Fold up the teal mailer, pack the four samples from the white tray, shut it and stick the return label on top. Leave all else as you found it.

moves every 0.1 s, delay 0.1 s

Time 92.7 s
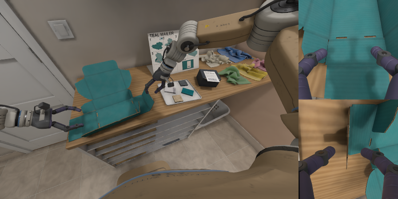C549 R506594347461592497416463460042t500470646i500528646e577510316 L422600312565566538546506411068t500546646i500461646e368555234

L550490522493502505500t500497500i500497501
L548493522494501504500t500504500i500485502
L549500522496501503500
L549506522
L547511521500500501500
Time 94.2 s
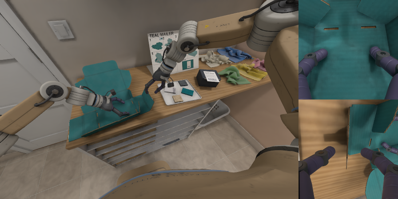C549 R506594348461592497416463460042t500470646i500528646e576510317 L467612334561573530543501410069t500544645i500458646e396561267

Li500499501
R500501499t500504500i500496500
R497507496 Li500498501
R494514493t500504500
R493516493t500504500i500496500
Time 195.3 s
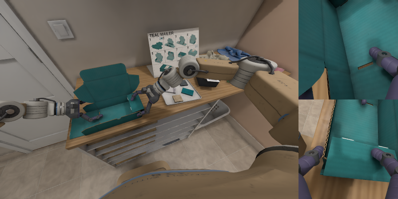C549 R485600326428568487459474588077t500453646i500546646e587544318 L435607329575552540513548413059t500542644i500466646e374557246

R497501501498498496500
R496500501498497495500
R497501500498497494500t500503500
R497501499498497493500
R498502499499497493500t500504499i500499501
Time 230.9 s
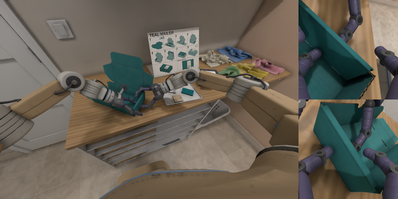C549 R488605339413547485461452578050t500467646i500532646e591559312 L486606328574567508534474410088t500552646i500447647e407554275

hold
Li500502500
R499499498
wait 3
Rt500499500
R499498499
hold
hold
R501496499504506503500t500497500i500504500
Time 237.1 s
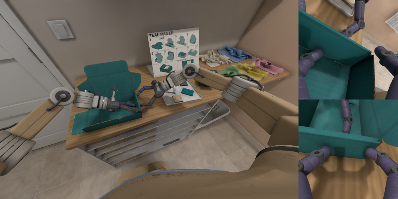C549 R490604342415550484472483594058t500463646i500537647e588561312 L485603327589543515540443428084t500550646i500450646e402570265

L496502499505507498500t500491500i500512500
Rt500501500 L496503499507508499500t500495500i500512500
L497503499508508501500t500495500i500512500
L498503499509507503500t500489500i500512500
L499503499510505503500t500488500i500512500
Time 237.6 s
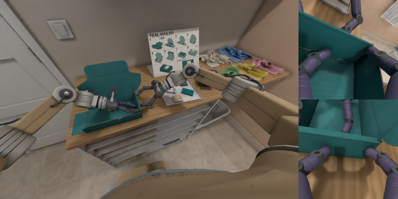C549 R490604342415550484472483594057t500463646i500536647e588560312 L483605327591541508530451418054t500537646i500467647e404566268

L499503499510505504500t500489500i500505500
L499503499510505505500t500495500i500505500
L499502499509504507500t500498499i500504499
L499502499509504509500t500485495i500523492
L499502500509504510500t500475490i500536483
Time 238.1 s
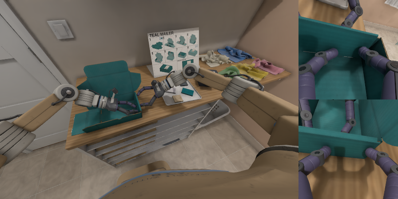C549 R490604342415550484472483594057t500463646i500536647e588560312 L482607327587548509526469409030t500524645i500477646e403563269

L500502500509504509500t500502501i500496502
L500501500508503509500t500513505i500482507
L500501501509503509500
L499501501509503509500i500488504
Rt500499501 L500501501507502508500t500503501i500490503
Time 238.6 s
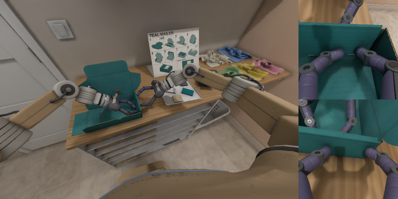C549 R490604342415550484472483594056t500464646i500536647e588560312 L482609328579560512524488404024t500523646i500483645e403561270

L500500501504502507500i500491502
L501499502502500507500i500491502
L501499502502498507500t500500499i500492502
L502499501502496506500t500499499i500493502
Rt500498500 L502499500502495506500i500493502
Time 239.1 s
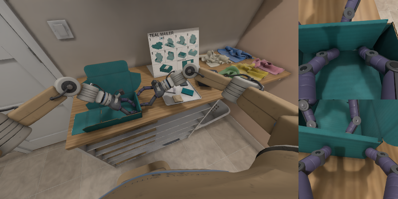C549 R490604342415550484472483594056t500464646i500536647e587560313 L481610330571569516524497403031t500525646i500477646e404558272

L502498499501496504500t500499500
hold
L501498499i500496501
Rt500498500
Ri500501500 Li500497501
R498498498
R498496498499500500500 Li500498501
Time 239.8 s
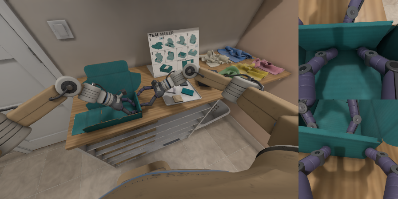C549 R490604342415550484472483594057t500463646i500536647e588560313 L481610330566572520529500404032t500523646i500475647e404558272

R497495498 L502498499
R497495497498501500500t500499500
R498494497502502502500 L503498499i500499501
R499493496507503505500 L504497500
R500492496512502508500 L506496500i500499501
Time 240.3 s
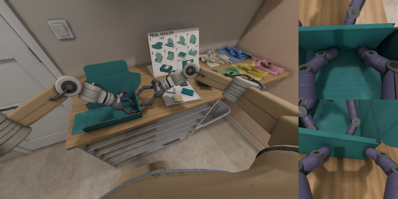C549 R490602341413548488475477594059t500462646i500537647e590561311 L482609330566572520529500404031t500524646i500476647e404558272

R499492495514501510500t500501500 L506496500
R497493495515497509500 L506496500
R496494496515492507500 Li500499500
R494495496512488503500 L504497499500499499500
R492496496509486499500 Li500499500
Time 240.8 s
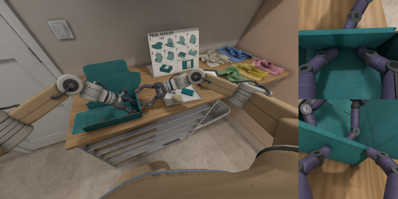C549 R490599341410541489469454583058t500463646i500537647e593563309 L483609331566573520529500404031t500523646i500476647e405557273

R492497497506489498500 Li500501500
hold
hold
R498499497500500500500t500501501
hold
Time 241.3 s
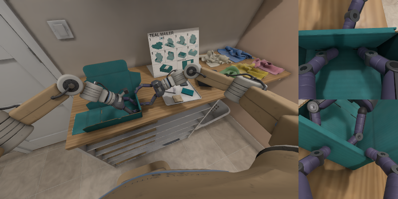C549 R489599340412544482459451577058t500463646i500537647e589559312 L483608331566573520529500404031t500523646i500476647e405557273

hold
R496500498498499498500 Li500501499
R495501498495499496500
R495502498496499497500 L502498499i500502499
R496503498 Lt500501501
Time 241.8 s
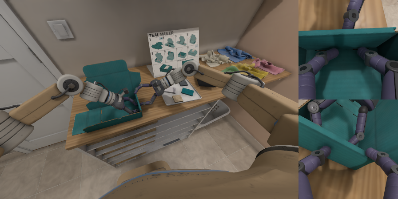C549 R488600340414547478456456578057t500463646i500537647e586557314 L483609331566573520529500404030t500523646i500477646e406557273

R497504497i500499500 L502499499i500501500
R497505497 L502499499
R497505497 L502499499
R497505497 L502499499
R497507497 L502499499i500500501
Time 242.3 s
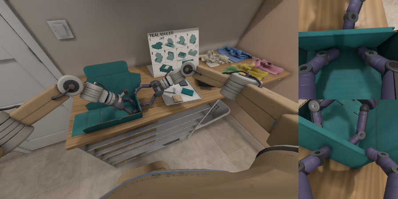C549 R488601341414546477456456578058t500463646i500537646e585558314 L483609331566573520529500404029t500524646i500478646e405558273

R497508498 L502500499500500499500
R497509498
R497511498t500499500 L501500499
R497512498i500496501
R497513498 L501501499t500500499
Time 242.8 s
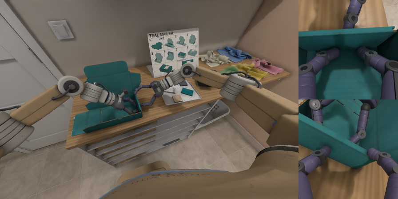C549 R488602341414545478456454577060t500463646i500539646e585559315 L483609331566572521530500404029t500524647i500478647e405558273

Rt500503500i500495501
Rt500507499i500489499 Li500499501
Rt500512498i500481498
R497511498t500514497i500477497
Ri500478498 Li500498501
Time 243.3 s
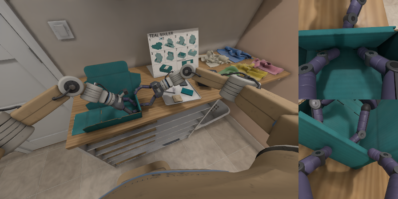C549 R488602341413545478456453577056t500467645i500539645e585559315 L483610332566572521530500404028t500523646i500478647e405558274

Rt500508499i500481498 Lt500501501
R498510497497502495500t500502500i500486499 L502499498500500499500i500497501
R498509497497502492500t500500501i500489500 L501499498501499498500
R498508497499502489500t500498501i500491501 L500499498501499497500
R497507497501503487500t500497501i500493501e494490505 L499499498i500497500
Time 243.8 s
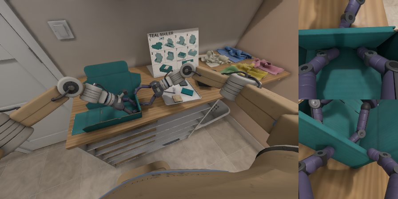C549 R488602341416550480454454576053t500469645i500538645e585557315 L482610331567571521530500405030t500523646i500477647e404559272

R497507496503503486500i500494501e494488505 L499500498501500497500i500499499
R497507496503504486500t500497500i500495501 L499500498501500497500t500502500i500500499
R497508496503504487500t500498500i500496502 L499500498501500497500i500501500
R497509496503504488500t500497501i500499503 L500500498501500497500i500501500
R497510495502503490500
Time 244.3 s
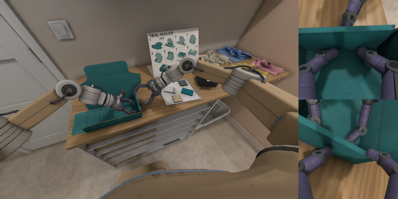C549 R487602341425565491451454575056t500465646i500537644e585553316 L482610331570568522530500405030t500523646i500476647e403561271

R497512496500502492500t500498500
R498513496i500498504 L500500498
hold
R500507497i500489501 Lt500502500
Ri500487500
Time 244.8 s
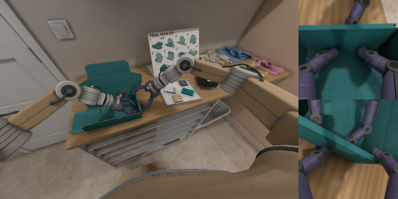C549 R487604340429570492449456574066t500462646i500545648e583552317 L483610331571567522530500405031t500524646i500476647e403561270

Ri500485499
Ri500484499
R500503498i500485498
R499499499499500500500t500502501i500488498 L500499498500500500500
R499496499499499500500t500503501 L500499498500503501500
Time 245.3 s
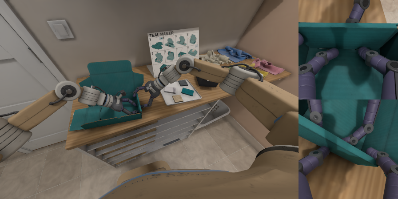C549 R487605340430571491448457574058t500460646i500535647e582552317 L483610330571567521529499404032t500525646i500476647e403561270

R499493499498497502500t500505500 L501498499500503502500t500499500
R500491499498496505500i500496499 L501498499500501502500
R500492499498497506500t500505499i500499499 L501499499500500502500
Rt500505500i500501500
Rt500505500i500503500
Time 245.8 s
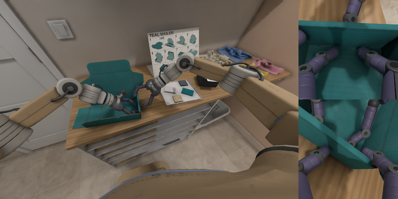C549 R487602340427566486447457572051t500462646i500529646e582551317 L483610330569570519526500404030t500523646i500476647e404559272

R500499498500500500500i500504500 L500498498
Rt500505499i500504500
Ri500504500 L500499499
Ri500504500
R499498499
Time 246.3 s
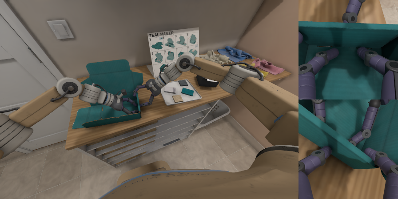C549 R487602340427567485446457572054t500465646i500535646e582551317 L483610330569570519527500404030t500523646i500476647e404559272

hold
R499495499499500504500t500502500i500502501 L501499499500500501500t500501501
R500492499498499508500t500501500
R501491499497499511500 L502499499500500502500t500502501
R502493498496501511500t500501500 L501499499499500502500
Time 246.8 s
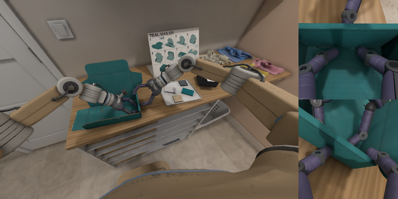C549 R487600340421559483449454573058t500464646i500538647e585553316 L483610330568571519526500404030t500523646i500476647e405559272

R502495498495502510500i500499500 L501499499500500502500
R502497498495503509500t500501500
R500498498497502506500
hold
hold
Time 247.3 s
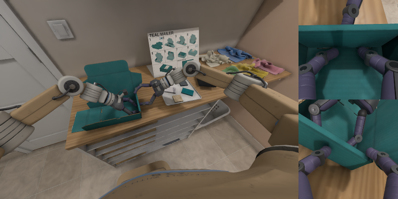C549 R488599340414549482457452577057t500464646i500537647e589558313 L483610330567572518526500403031t500524646i500476647e406558273

R499500497498503500500t500501500 L501499499500501500500
R500502496497504499500 L501500499500502500500t500501500
R500504496498503499500 L501501499500502500500
R499505497 L500501499
R498505497t500499500 L500500499
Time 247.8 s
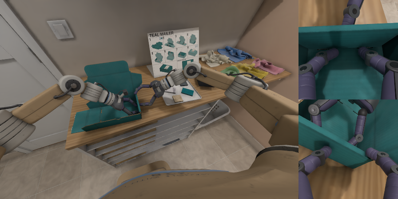C549 R488600339414549484460455579057t500464646i500537647e590559312 L483611330567572516523500403031t500525646i500477647e407557273

R498505497 L500500499
R498506498
R499507498i500499499 L500499499t500499499
R499506498i500498499 L499498498i500501500
R499506498499501499500t500499501i500497500 L497498498
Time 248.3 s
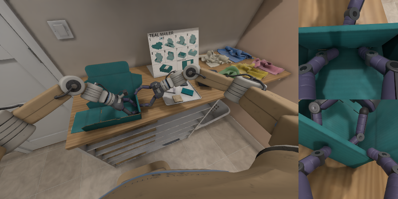C549 R488602340414548484460454579059t500464646i500539646e589560312 L482611331567572516524500403031t500524646i500477646e406558274

Ri500496500 L495497498
Ri500495501 L495496498
Rt500499500 L495494498
Ri500494501 L496494498t500500501
Ri500493501 L497496498
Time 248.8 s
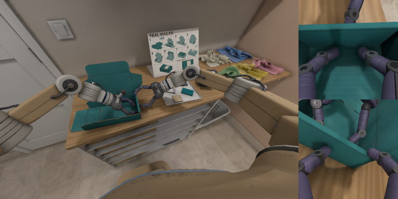C549 R488602340413547485461453579061t500462646i500539646e589560312 L480610330567572517524500403030t500524646i500478646e404557273

hold
Ri500492500
Rt500501500
Ri500492500 L499497499500500499500t500505500i500494500
L498491497501501498500t500517500i500482500
Ri500492500 L497485496501502497500t500525500i500474500
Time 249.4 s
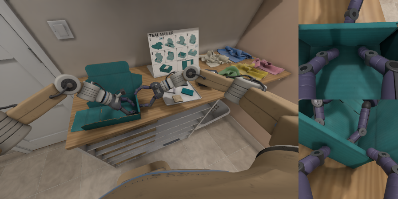C549 R488602340413547485461453579060t500462646i500538647e589561312 L480609330568572516524500403035t500527646i500475647e403557273

Ri500491500 L496480495
L498477496500501498500t500512499
Rt500501499 L500475496t500503500
L502477496t500501500
Ri500491499 L504482496502502501500
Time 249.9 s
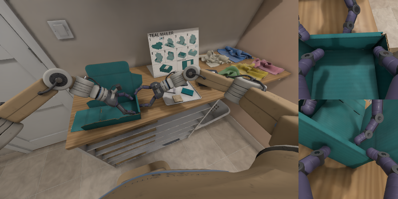C549 R488602340413547485461453579058t500463646i500538647e590561312 L479598328570569516522500402082t500550646i500451647e401553273

L507487495503504501500
Ri500491499 L509492493504505501500
Rt500500501 L509496491505506501500
Ri500491500 L508499490504506501500
L507500490503505501500
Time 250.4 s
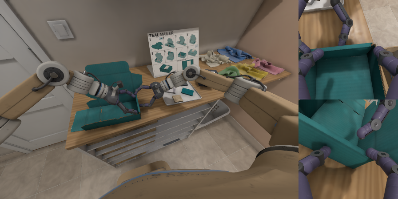C549 R488602340413547485461453579058t500463646i500537646e589561312 L483594326570570515514507401082t500550646i500451646e402552273

L506500491503504501500
Rt500499500 L505501491504503500500
R500505497i500490500 L502502493506502500500
Ri500490499 L501504495509501501500
L500505497510500501500
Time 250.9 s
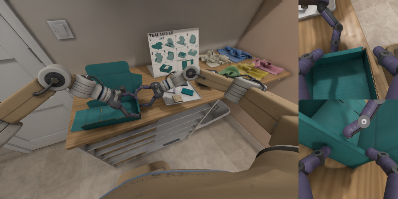C549 R488602340413547485461453579058t500463646i500537647e589560312 L486595322570569517509515402082t500550646i500451646e400555271

L500505498510499500500
L499503500508500500500
L498502501505500500500
L498502503
L498501504
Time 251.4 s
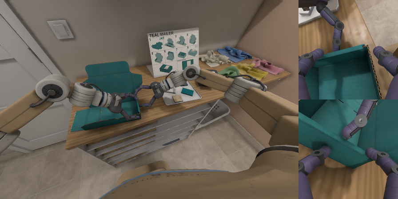C549 R488602340413547485461453579058t500463646i500537647e589560312 L486598323569567526509528404082t500550646i500451646e398559269

L499500505500501500500
L499500504499501500500
L499502503t500499500
Ri500490499 L499503501499500500500t500498500
L500504500499501500500t500497500
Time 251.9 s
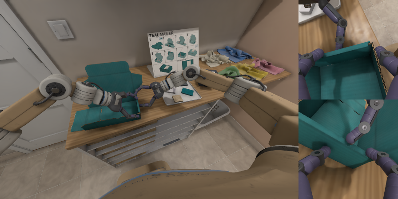C549 R488602340413547485461453579058t500463646i500537647e589560312 L485599325570567525508527404084t500551646i500451646e399558270

Rt500500499 L500503499
L500502499t500497500
Rt500501500
Lt500497500
Li500501501
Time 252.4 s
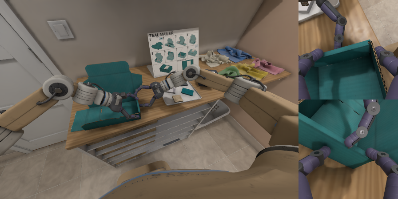C549 R488602340413547485461453579058t500463646i500537646e589561312 L486600325570567523507526404084t500550646i500450646e400559270

Lt500497500
Li500502501
L499500499i500502500
R500505497499500497500t500500501 L498500499500499500500t500498500
R500503497 L498501499t500496500i500507500
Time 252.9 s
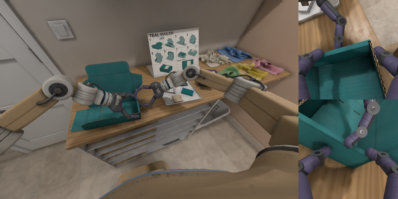C549 R488602340413548485461453579057t500463646i500537646e589560312 L485600325570567524507527404082t500549646i500450647e399559270

R501502497499499497500i500489499 L498503498t500492500i500512500
R501499498 L498505498t500493500i500510500
R502496498t500500499 L499505498t500495500i500509500
R504494498497502499500 L498505498t500497500i500507500
R507494499495506499500i500495500 Lt500498500i500505500
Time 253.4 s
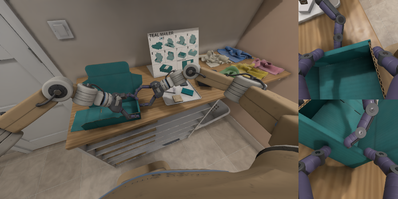C549 R488600340414549485460454579051t500463646i500530646e590559313 L486600325570567525508528404080t500547646i500451646e399560269

R509497501492509498500i500498500 L498505499t500499500i500504500
R510501504488510497500i500505500 Li500503500e501497502
R507507509487508494500i500508500 Lt500500501
R502510515488503492500i500508500 L498504498i500503501
R496509516491497491500 Li500502501
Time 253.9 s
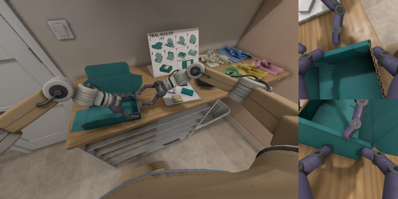C549 R492602343416552487469472591053t500463646i500533646e589558313 L485601325570567525507528404081t500548646i500450646e398559269

R491506515494492491500 Lt500499500
R488502510498490493500 Li500503501
R487499504501490496500
R488499499502491497500
R490499497502493497500
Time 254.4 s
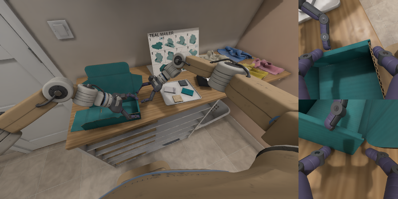C549 R488605348425559471452482586057t500463646i500536646e564546319 L486601325570567525507528404082t500548646i500450646e399559269

R493498494501495498500
R498498491 Lt500499500i500504501
R501499490 Lt500498500i500505501
R502499491 Li500506501
R501498492 Lt500497500
